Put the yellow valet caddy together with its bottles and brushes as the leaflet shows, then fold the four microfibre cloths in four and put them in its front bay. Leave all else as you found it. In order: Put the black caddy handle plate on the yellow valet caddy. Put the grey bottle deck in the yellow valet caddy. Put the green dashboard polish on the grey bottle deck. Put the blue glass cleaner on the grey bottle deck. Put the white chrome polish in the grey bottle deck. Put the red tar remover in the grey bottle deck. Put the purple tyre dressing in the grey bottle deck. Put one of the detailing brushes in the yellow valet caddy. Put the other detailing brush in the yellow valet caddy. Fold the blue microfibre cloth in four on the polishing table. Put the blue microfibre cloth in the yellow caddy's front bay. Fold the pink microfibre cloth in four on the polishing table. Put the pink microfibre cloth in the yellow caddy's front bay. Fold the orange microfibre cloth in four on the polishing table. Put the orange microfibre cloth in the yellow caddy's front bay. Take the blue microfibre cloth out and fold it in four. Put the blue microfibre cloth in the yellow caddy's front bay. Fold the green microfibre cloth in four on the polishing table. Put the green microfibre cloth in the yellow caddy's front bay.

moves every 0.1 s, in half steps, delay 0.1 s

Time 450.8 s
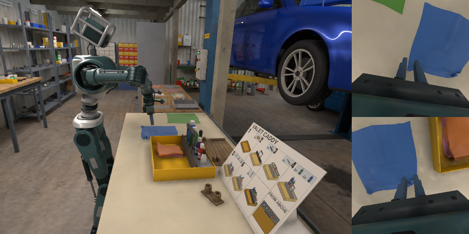C519 R463622575515599503517500401018e451537505 L456622635515599503518500402019e425553703

R483518494498500504500 L509510493496462502500
R483518494498500504500 L510510495496462502500
R483518494500500504500 L510510495496462504500
R483518494500500504500 L510510495496462504500
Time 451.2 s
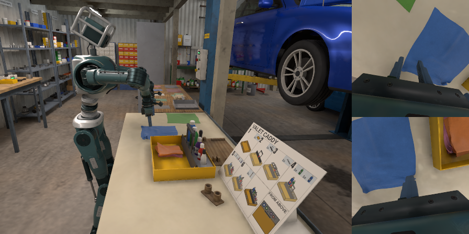C519 R459626574512599502517500401000e452539505 L458624634512599504543498410036e426556701

R485518493498500504500 L509510493496462502500
R485516493499500506500 L510510495496462502500
R484516496 L510510495496462502500
R484518496500500504500 L510510495496462502500
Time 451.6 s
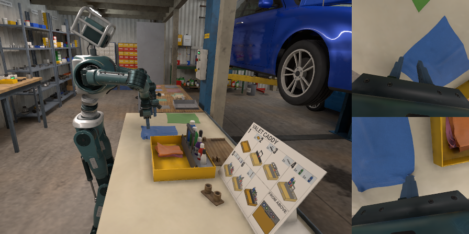C519 R456629573508600501517500401000e451541504 L460626633508600503566497425036e427558699

R483518494498500504500 L509510493496462502500
R485518493498500504500 L509510493496462502500
R487518495498500504500 L510508495496462502500
R489520495500500504500 L510508495496462502500
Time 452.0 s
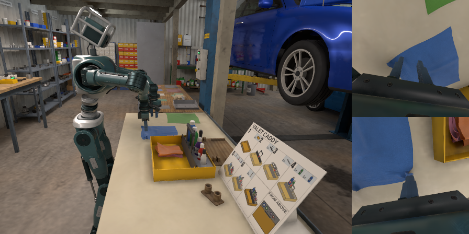C519 R453633572505600501517500401000e451543504 L462628631506600503584496447036e428561697

R492522497500500504500e502506504 L510510495496462502500
R492522497500500504500 L509512493496464502500
R492520497498500504500 L511514493496464502500
R492522497 L511520493498462502500
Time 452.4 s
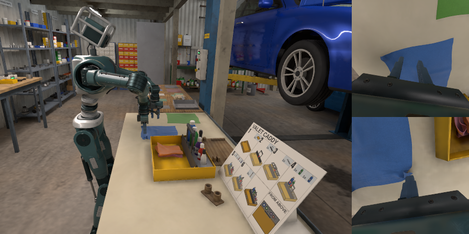C519 R451637571503600501517500401000e452545505 L464630630503600501596497471036e428564695

R492522497500500502500 L513530493498462504500
R494522497500500504500 L517536492498462504500
R496522496 L517540492498462502500
R498524498 L517542492500464502500
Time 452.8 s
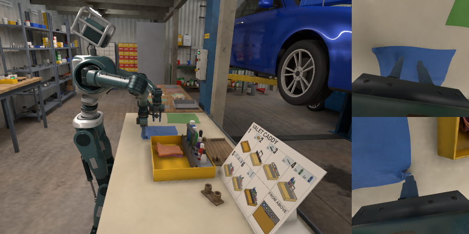C519 R449642570500600500517500401000e452548505 L467637629500600500600500499036e429568692

R498524500 L514546495500472502500
R500522500 L508546497500484500500
R500514500 L502532500
hold
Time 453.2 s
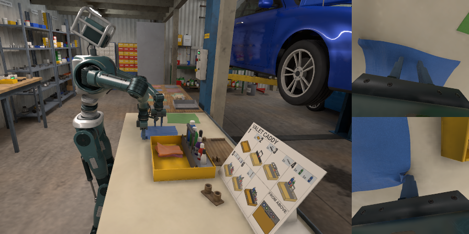C519 R449647570500600500517500401000e452551506 L470646628499600500599501516036e429573688

L500502500500500500500
hold
L500500500
hold
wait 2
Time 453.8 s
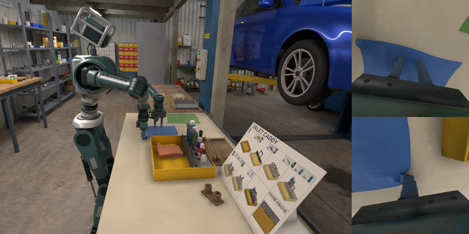C519 R449647570500600500517500401000e452552506 L470647628499600500599501516036e429574687

hold
R500502500 L500502500
L500504500
R500504500 L500506500
R500504500 L500504500
R500504500 L500504500
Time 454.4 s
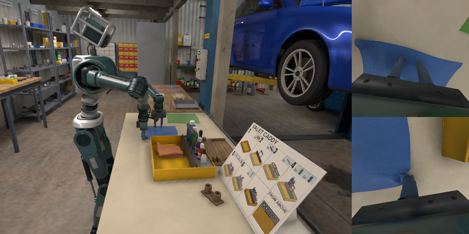C519 R449648570500600500517500401000e452552506 L470647628499600500599501516036e429574687

hold
hold
R498502500
R493502495 L500504500
R487502491
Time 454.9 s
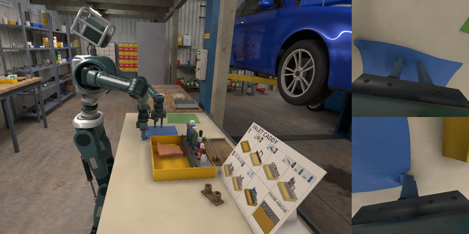C519 R449648570500600500517500401000e452552507 L470648628500600500599500516036e429574687

R485502487
R483502488
R483504488
R481504490
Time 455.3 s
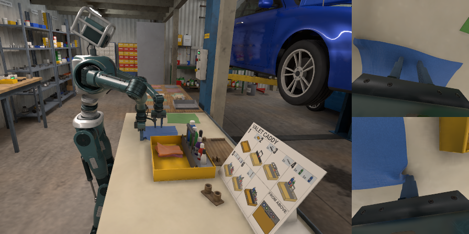C519 R446648568500600500517500401000e451552504 L470648628500600500599500516036e429574687

R481502490 L500502500
R481504490
R481504492 L500504500
R481502492
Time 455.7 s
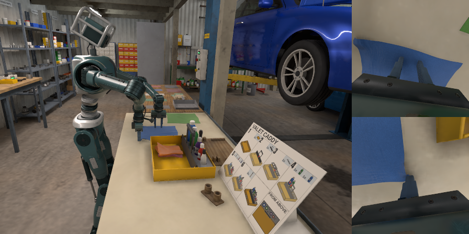C519 R442648566500600501517501401000e450553502 L470648628500600500599500516036e429574687

hold
hold
hold
R498480500498500500536e495500494
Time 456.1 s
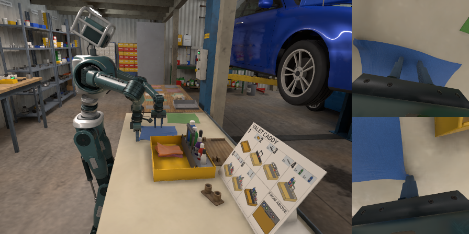C519 R440648565500600501517501401000e449553501 L470648628500600500599500516036e429574687

R500460500498498500500e490494483
R511456505498486500500e497482490
R523468510500474502500e504476504
R529476513500466502500e509474509
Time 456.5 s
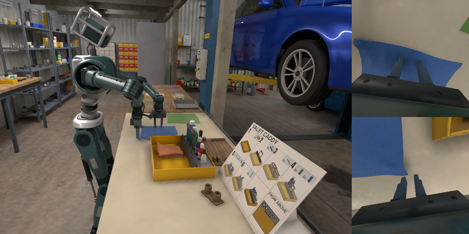C519 R441641565500600499523499403024e448552499 L470648628500600500599500516036e429574687

R530478515500464500500
R529476513500464500500
R529476513500464500500
R529478513500464500500
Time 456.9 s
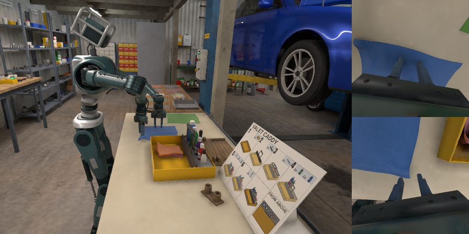C519 R447636568500600500547500412036e450547501 L470648628500600500599500516036e429574687

R529480513500462500500
R527482511500464500500
R527486510500464500500
R523492510500464500500
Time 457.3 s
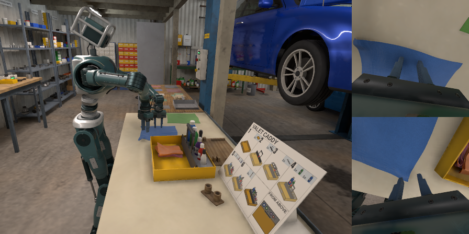C519 R453632571500600499568500427036e451543503 L470648628500600500599500516036e429574687

R523498508500464500500
R521502508500464500500e507488515
R523504506500464500500e507488515
R521502508500464500500e505498510
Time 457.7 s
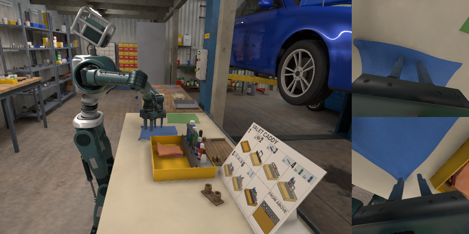C519 R457632572500600499585500448036e452542506 L470648628500600500599500516036e429574687

R521502506500464502500e503502508
R521502506500464500500e505496512
R523500508500464500500e505496512
R521502508500464500500e505500510
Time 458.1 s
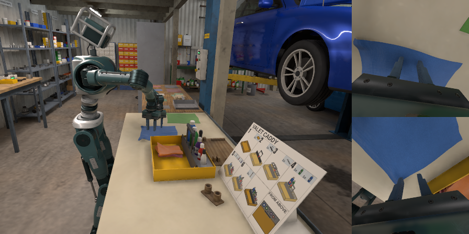C519 R462632574500600499596500471036e453541508 L470647628500600500599500516036e429574687

R519504506500464500500e505500512
R523502508500464500500e505496512
R523502508500464500500
R521502506500464500500
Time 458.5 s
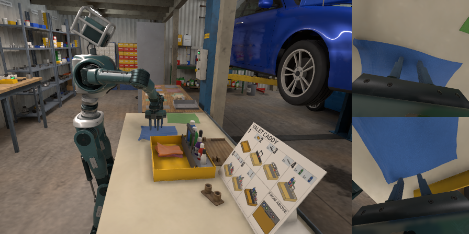C519 R466633575500600499600500497036e454540511 L470648628500600500599500516036e429574687

R521500506500466500500
R513502505500478500500
hold
hold
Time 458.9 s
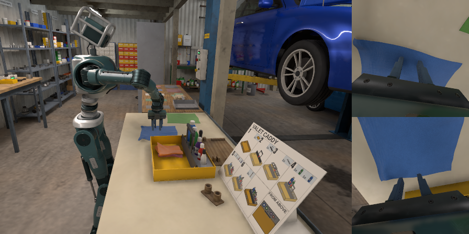C519 R469633576500600499599500517036e455541512 L470648628500600500599500516036e429574687

hold
hold
R502514500
R506528501
R506536501
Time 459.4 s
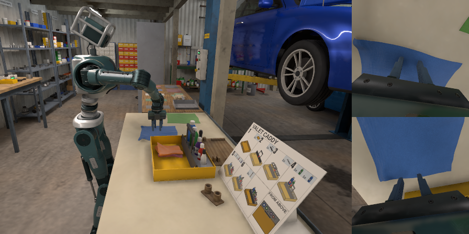C519 R469635576500600499599500517036e455541513 L470648628500600500599500516036e429574687

R508534501
R508534499
R506534501
R504534502
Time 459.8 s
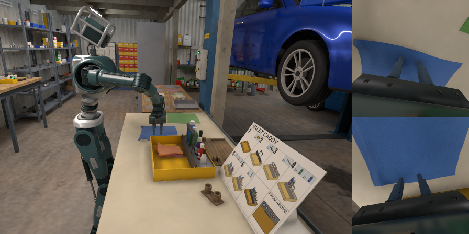C519 R471642577500600499599500517036e456546515 L470648628500600500599500516036e429574687

R500534500
R500522498
R500508500
hold
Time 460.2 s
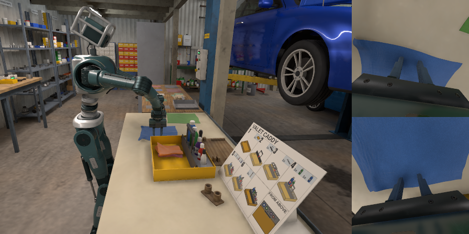C519 R471647577500600500599500517036e456550516 L470648628500600500599500516036e429574687

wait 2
R500502500
R500506500
R500508500
R500508500 L498506500
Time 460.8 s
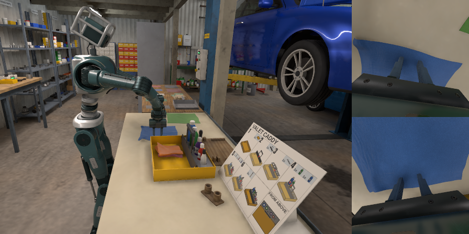C519 R471648577500600500599500517036e456550516 L470648628500600500599500516036e429574687

R500506500
R500506500
R500508500
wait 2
R500506500500500500497 L498506500500500502497
hold
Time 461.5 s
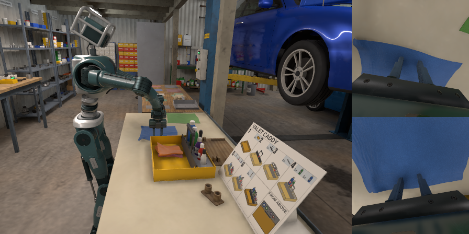C519 R471648577500600499599500517036e456551517 L470648628500600500599500516036e429574687

R500506500502500500497 L498506500498500502497
R500506498502500500497
R500506498500500500497 L498504500500500502497
R502506498500500500497 L498506500
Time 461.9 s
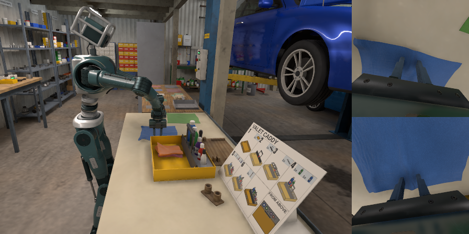C519 R471648577500600500599500517031e456551516 L470648628500600500599500516032e429574687

R502506500500500500497 L498506500500500502497
R502506500500500500497
R500506498500500500497 L498506500498500502497
R500506498500500500497
